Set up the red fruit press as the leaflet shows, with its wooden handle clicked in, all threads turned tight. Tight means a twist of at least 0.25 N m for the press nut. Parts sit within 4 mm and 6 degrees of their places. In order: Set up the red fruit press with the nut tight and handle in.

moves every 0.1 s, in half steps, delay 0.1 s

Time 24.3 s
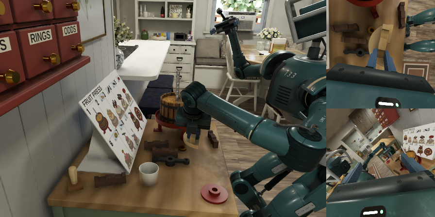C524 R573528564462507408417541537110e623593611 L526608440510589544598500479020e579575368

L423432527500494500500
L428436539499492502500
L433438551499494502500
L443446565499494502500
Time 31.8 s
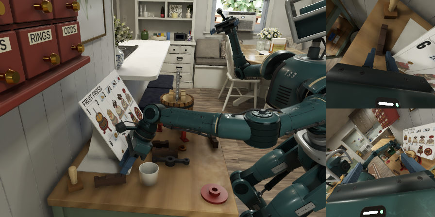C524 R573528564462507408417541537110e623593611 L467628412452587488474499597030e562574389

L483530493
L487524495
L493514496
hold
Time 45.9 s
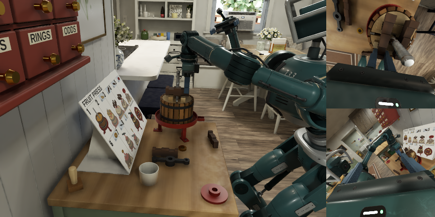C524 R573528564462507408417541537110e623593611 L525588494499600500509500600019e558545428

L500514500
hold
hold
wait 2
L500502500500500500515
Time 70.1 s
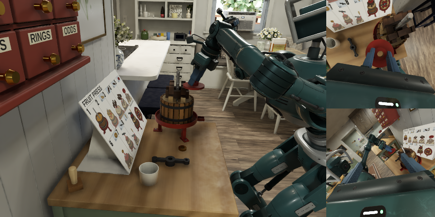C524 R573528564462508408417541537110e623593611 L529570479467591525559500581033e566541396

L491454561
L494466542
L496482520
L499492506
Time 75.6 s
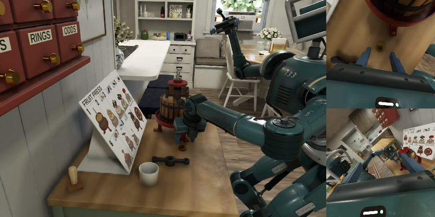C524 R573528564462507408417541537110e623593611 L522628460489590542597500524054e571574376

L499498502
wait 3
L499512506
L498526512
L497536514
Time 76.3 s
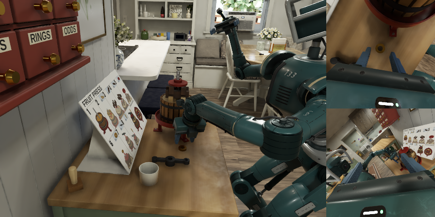C524 R573528564462507408417541537110e623593611 L522629461489590542597500524054e570574377

L495536513
L497534514
L498528512498502499500
L499516506
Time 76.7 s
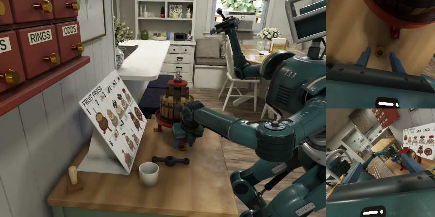C524 R573528564462507408417541537110e623593611 L521636464490590541597500524054e569578379

L499504502500500500500
hold
L500500500
hold
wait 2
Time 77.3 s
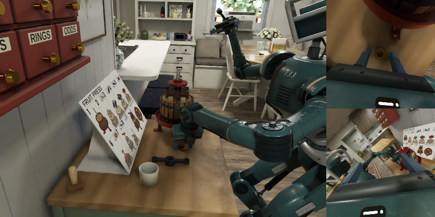C524 R573528564462507408417541537110e623593611 L521638465490591541597500524054e568579380

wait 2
L500500500500500500460
L498500499500500500460
L498500499500500500460
L500500500500500500460
L502500501500500500465
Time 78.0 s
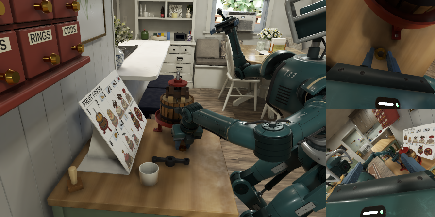C524 R573528564462507408417541537110e623593611 L521638465490591541597500524034e568579380

hold
L500488500
L500466500
L495442506
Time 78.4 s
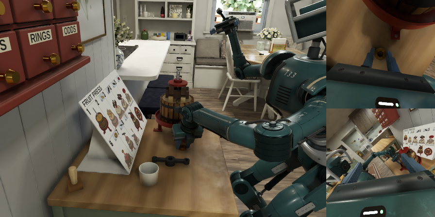C524 R573528564462507408417541537110e623593611 L521636465490591541597500524033e568578380

L490426515500504500500
L485412524500506500500
L483406527500506500500
L481404531500506500500e478456538
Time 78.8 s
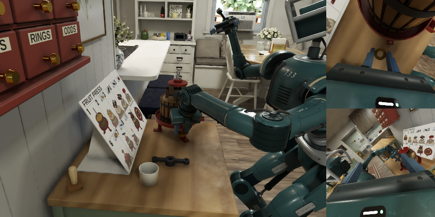C524 R573528564462507408417541537110e623593611 L519619468491591541598500521033e566573383

L479404532500506500500e478454543
L479406532500506500500e482452543
L481406533499506502500
L482406534499506502500
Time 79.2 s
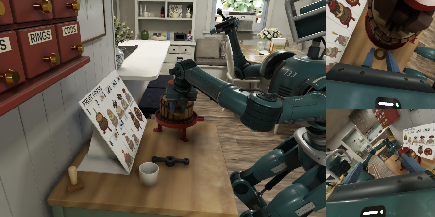C524 R573528564462508408417541537110e623593611 L514599475493591542599500517033e562563391

L485404537500506500500
L489404537500506500500
L495406540500506500500
L503410542502506501500
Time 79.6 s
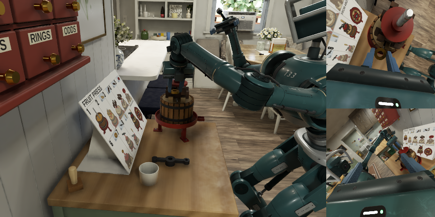C524 R573528564462508408417541537110e623593611 L512579483495591542599500512033e559554402

L513418543500508500500
L520434540499506502500
L525456534
L521478520500502500500
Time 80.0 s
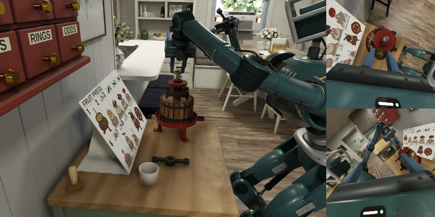C524 R573528565462507408417541537110e623593611 L515563491496591542600500508033e559545414

L510492507
L502498501
hold
hold
L498502521502500501500
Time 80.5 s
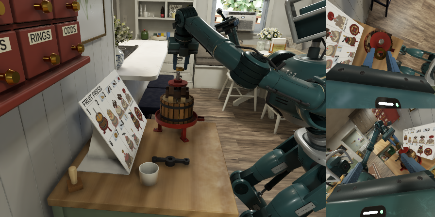C524 R573528564462507408417541537110e623593611 L517561493497591542600500507033e559543416

L495506540
L495508547
L497508541
L499512524
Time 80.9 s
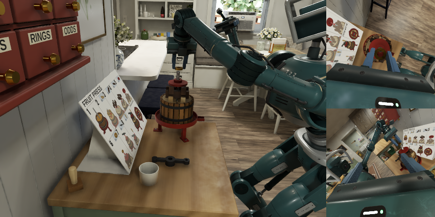C524 R573528565462507408417541537110e623593611 L516562501497591542600500507033e559543421

L498518508
L498522499
L501526498
L500532500
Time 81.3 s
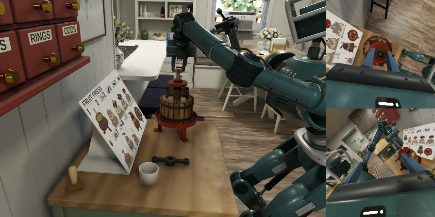C524 R573528564462507408417541537110e623593611 L516566503497590543600500507033e558544423

L500536500
L500532500
L500522500
L500512500
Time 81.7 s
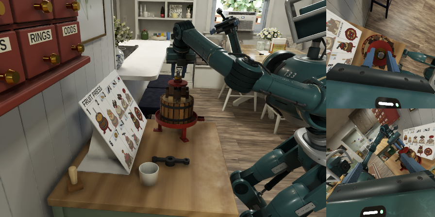C524 R573528564462507408417541537110e623593611 L516573503497590543600500507033e557548421

hold
hold
L500502500500500500512
hold
hold
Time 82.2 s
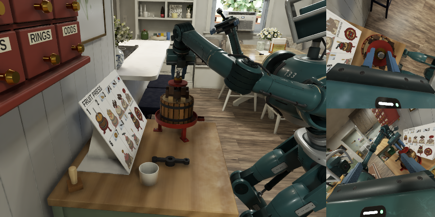C524 R573528564462507408417541537110e623593611 L516574503497590543600500507033e557549420

hold
hold
hold
L502474488
L506454471
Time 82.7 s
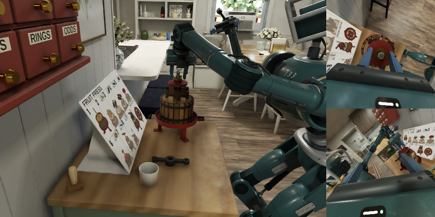C524 R573528564462507408417541537110e623593611 L516574503497590543600500507045e557549420

L525462448
L549492429
L563518418e518514392
L570536419e526520390
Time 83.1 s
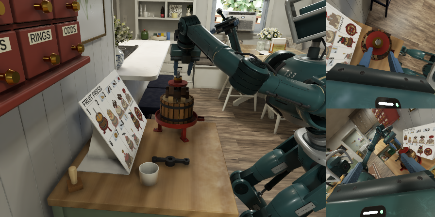C524 R573528565462507408417541537110e623593611 L521568493496590543600501507045e559547410

L571546420
L571548420
L571546420
L571546420
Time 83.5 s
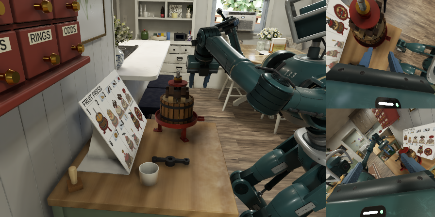C524 R573528564462507408417541537110e623593611 L536576476496590543600501507045e566552388

L570544422
L567544424
L554534440
L539524460
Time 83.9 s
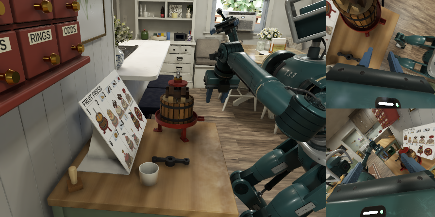C524 R573528564462507408417541537110e623593611 L550585460496590543600501507045e578559370

L522514480
hold
L501502498
hold
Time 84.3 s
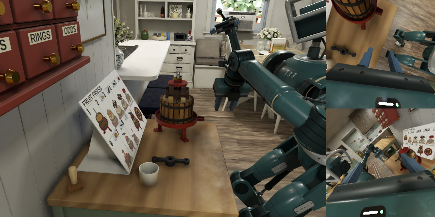C524 R573528564462507408417541537110e623593611 L556589454496590543600501507045e584561364

hold
B498502495
B497506485
B495511474
B494515463
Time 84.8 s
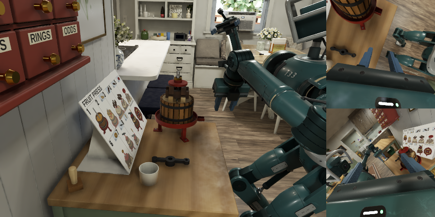C524 R575528565461507408418541539110e626593610 L556589455498590543600500505045e582561364

B493519453
B492523444
B490526437
B489528430
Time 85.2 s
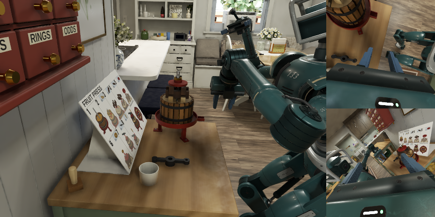C524 R589528566449507414423541549110e645593604 L555589459503590543600500492045e569561366

B489530425
B489532422
B488534419
B488534419
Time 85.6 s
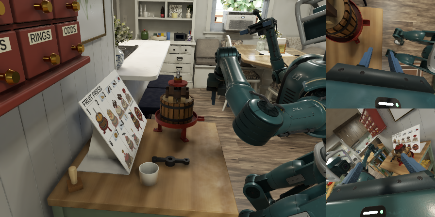C524 R612528564432507427436541565110e675593589 L556589467512590541596500471045e550561373

B489533419
B489532421
B489530425
B490528431
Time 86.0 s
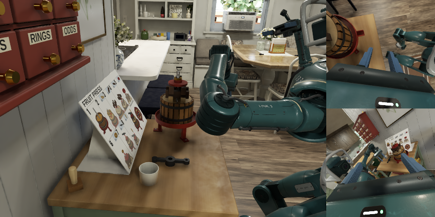C524 R635528556417507445453541578110e703593565 L558589475522590537586500449045e530561385

B491525439
B492522446
B493518455
B494514464
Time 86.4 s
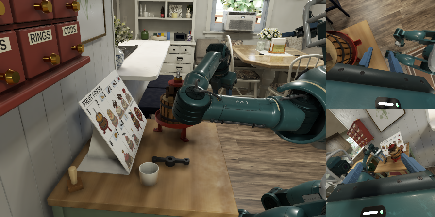C524 R652528545408507462468541585110e720593542 L561589480528590532575500434045e517561397

B496510475
B497506486
hold
hold
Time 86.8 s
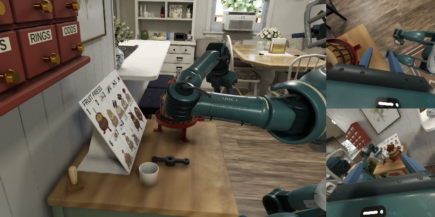C524 R659528540405507470475541588110e727593531 L563589482531590530569500428045e512561403

hold
hold
hold
L482512486499502502513
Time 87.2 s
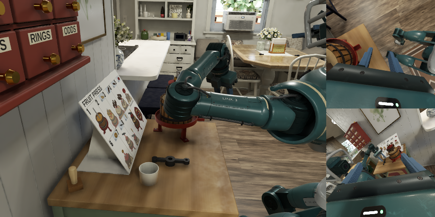C524 R659528540405507469475541588110e727593531 L563589482531590530569500428045e512561403

L463526472498506504500
L443538454495510504500
L431546446495512506500
L425550440494512508500
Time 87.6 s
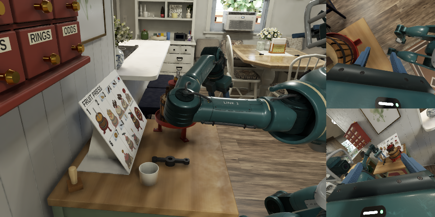C524 R659528540405507469475541588110e727593531 L556594477530591527567501425058e512564395

L423550439494512508500
L421552440495514509500
L422552441495514509500
L423552439494512508500
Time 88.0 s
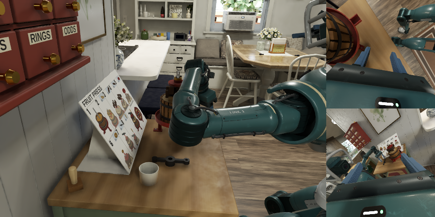C524 R659528540405507469475541588110e727593531 L540604464527594521559501419058e516569380

L423552439494512508500
L421552440494512508500
L422550441494512508500
L424548442494512508500
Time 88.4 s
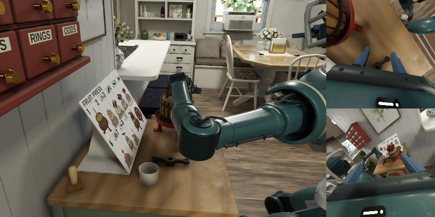C524 R659528540405507469475541588110e727593531 L524615451524596515552501414058e520571369

L430546445495512509500
L444536457496510507500
L459526470497506505500
L479514484
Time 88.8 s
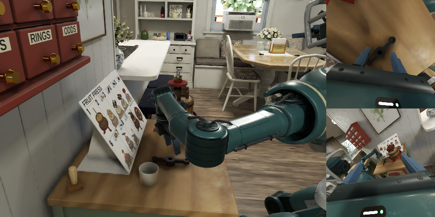C524 R659528540405507469475541588110e727593531 L509625440520598510544500410058e524571364

hold
hold
hold
hold
hold
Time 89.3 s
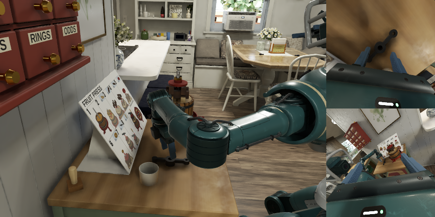C524 R659528540405507469475541588110e727593531 L507627438518598509543500410058e524571363

L501498503
hold
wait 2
L502516501
L505530503
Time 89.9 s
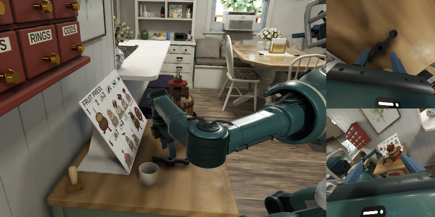C524 R659528540405507469475541588110e727593531 L507626438518598509543500410058e524571363

L507538504
L505538503500502500500
L505536503
L504528502
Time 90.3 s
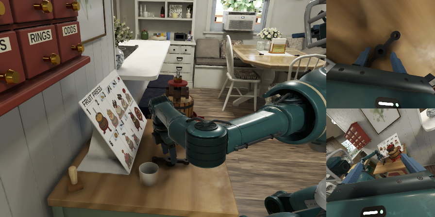C524 R659528540405507469475541588110e727593531 L508634439519598509543500410058e523571364

L502516501
hold
hold
L500500500
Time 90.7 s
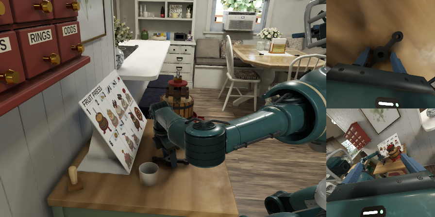C524 R659528540405507469475541588110e727593531 L508637439519598509543500409058e523572365

L500500500501500498460
L500500500501500498460
L500500500500500500460
L500500500500500500460
L500500500500500500463
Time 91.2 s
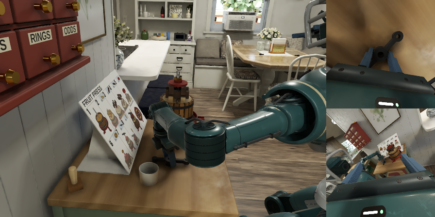C524 R659528540405507469475541588110e727593531 L508638439519598509542500409037e523572364

hold
L500496500
L501474503500496500500
L503448508500492500500
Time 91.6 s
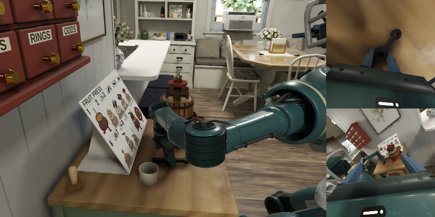C524 R659528540405507469475541588110e727593531 L508637439519598509542500409035e523572364

L509434518500482500500
L515432528500470500500
L519436537500464500500
L520442540500462500500
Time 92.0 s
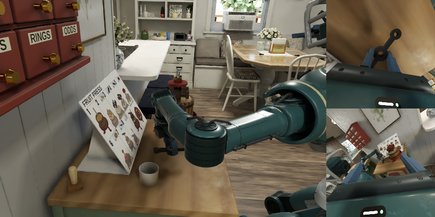C524 R659528540405507469475541588110e727593531 L510625442518598511554500416035e523571365

L519446537500460500500
L519446537500460500500
L519448537500462500500
Re500500500 L518446539500462500500e487488529
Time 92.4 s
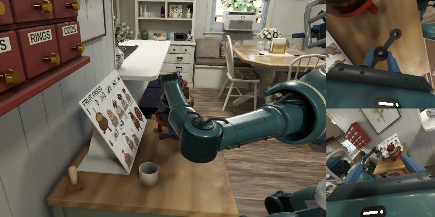C524 R659528540405507469475541588110e727593531 L514614450514598516576500435035e521571369

L517446536500460500500
L519444537500460500500
L519448537500462500500
L519446537500462500500
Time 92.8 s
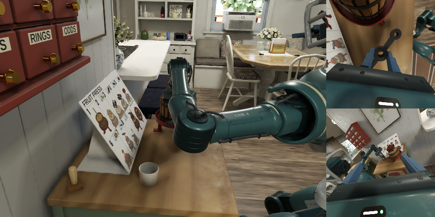C524 R659528540405507469475541588110e727593531 L518602458509598519591500459035e517568376

L517446536500460500500
L517446536500460500500
L516448538500460500500
L516448538502462501500
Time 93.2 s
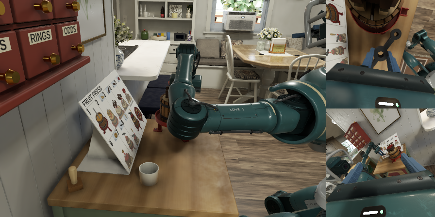C524 R659528540405507469475541588110e727593531 L522591466503598520599500486035e514565385

L514448539502462501500
L512450538500460500500
L511452540500460500500e500464552
L511452540500462500500
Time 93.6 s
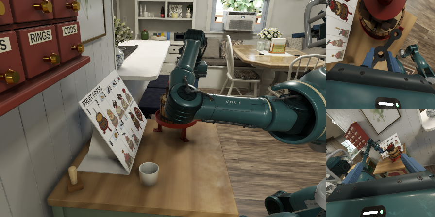C524 R659528540405508469475541588110e727593531 L524581474497598520599500515035e513560397

L508454540500462500500
L505456543502460501500e512454547
L500458543502460501500e517446541
L499458545502462501500e521442538
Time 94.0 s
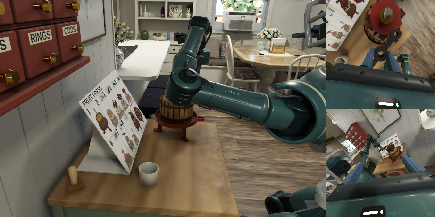C524 R659528540405508469475541588110e727593531 L526571483492598519590499543035e514551408

L495462545500464500500e524444540
L490468545500466500500e524452540
L488476536500472500500e520468535
L490484528502480501500
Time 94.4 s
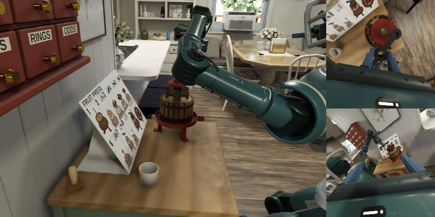C524 R659528540405507469475541588110e727593531 L525564492487598516575499566035e519540417

L494492515502488501500
hold
hold
hold
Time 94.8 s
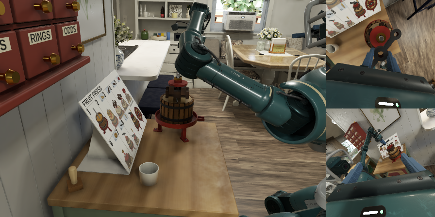C524 R659528540405508469475541588110e727593531 L523562496485598515568499573035e521537420

hold
L485500512499508502500
L469504524499516502500
L465506527500518500500
L468506522500516500500
